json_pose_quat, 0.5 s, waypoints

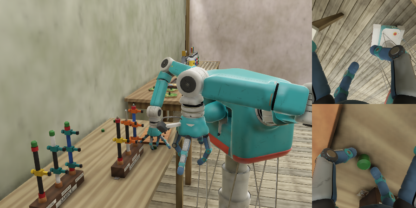R 232 -488 15, 0 0 -100, 72 69 0, 37, tips 0 -25 123, 96 0 108, 0 25 123, -96 0 109. L 389 360 367, 0 0 -100, 75 -66 0, 30, tips 0 22 123, 96 0 109, 0 -22 123, -96 0 108. Base. Camera 690 1003 728, -29 -92 -28, -95 31 -2
{"right": {"position": [0.232, -0.488, 0.015], "rotation": [0.001, -0.392, -0.920, -0.001], "gripper": 0.037, "thumb": [0.000, -0.025, 0.123], "index": [0.096, 0.000, 0.108], "middle": [0.000, 0.025, 0.123], "ring": [-0.096, 0.000, 0.109]}, "left": {"position": [0.389, 0.360, 0.367], "rotation": [0.001, 0.911, 0.412, 0.002], "gripper": 0.030, "thumb": [0.000, 0.022, 0.123], "index": [0.096, 0.000, 0.109], "middle": [0.000, -0.022, 0.123], "ring": [-0.096, 0.000, 0.108]}, "base": [0.000, 0.000, 0.000]}

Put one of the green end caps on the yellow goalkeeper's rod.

{"right": {"position": [0.232, -0.488, 0.016], "gripper": 0.017, "thumb": [0.000, -0.013, 0.123], "index": [0.096, 0.000, 0.109], "middle": [0.000, 0.016, 0.123]}, "left": {"position": [0.388, 0.360, 0.367], "gripper": 0.031, "index": [0.096, 0.000, 0.108]}, "base": [0.000, 0.000, -0.001]}
